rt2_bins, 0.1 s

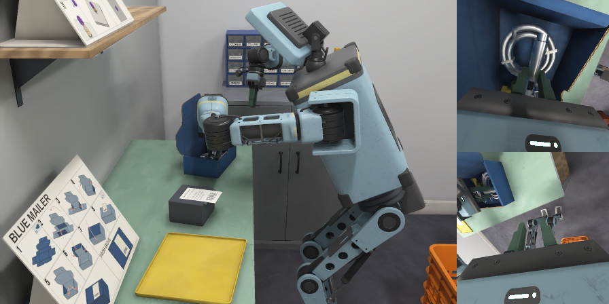R 387 -267 180, 4 41 -91, -9 -91 -41, 30. L 491 -11 42, 0 1 -100, -99 11 0, 21. Base. Camera 63 1674 751, 20 -91 -37, -98 -21 0

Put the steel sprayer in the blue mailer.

0 128 128 128 128 128 128 186 127 129 127 128 128 128 178 128 128 128
